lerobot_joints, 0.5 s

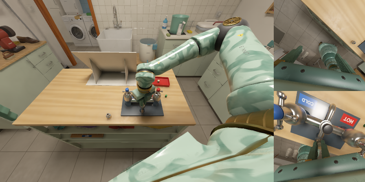R joints 113 45 -126 124 -114 75 -132, 381 -200 98, 0 1 -100, 13 -99 -1, 13. L joints 103 63 -77 114 150 -134 103, 413 303 281, 0 0 -100, 0 -100 0, 110. Torso joints 351. Base. Head -27 48. Camera 132 -35 535, 59 -30 -75, -45 -89 0
{"right_j1.pos": 113.4, "right_j2.pos": 45.1, "right_j3.pos": -125.6, "right_j4.pos": 124.5, "right_j5.pos": -114.2, "right_j6.pos": 75.1, "right_j7.pos": -132.1, "right_grip.pos": 12, "left_j1.pos": 102.9, "left_j2.pos": 62.9, "left_j3.pos": -77.3, "left_j4.pos": 114.3, "left_j5.pos": 150.5, "left_j6.pos": -134.0, "left_j7.pos": 102.9, "left_grip.pos": 100, "t1.pos": 350.8, "forward.pos": 0.0, "left.pos": 0.0, "turn_left.pos": 0.0, "pan.pos": -26.9, "tilt.pos": 48.2}

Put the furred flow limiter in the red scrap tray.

{"right_j1.pos": 115.4, "right_j2.pos": 45.9, "right_j3.pos": -124.3, "right_j4.pos": 125.2, "right_j5.pos": -112.4, "right_j6.pos": 77.4, "right_j7.pos": -129.8, "right_grip.pos": 0, "left_j1.pos": 103.0, "left_j2.pos": 63.0, "left_j3.pos": -77.3, "left_j4.pos": 114.3, "left_j5.pos": 150.5, "left_j6.pos": -133.9, "left_j7.pos": 102.9, "left_grip.pos": 100, "t1.pos": 350.8, "forward.pos": 0.0, "left.pos": 0.1, "turn_left.pos": 0.0, "pan.pos": -26.9, "tilt.pos": 48.2}
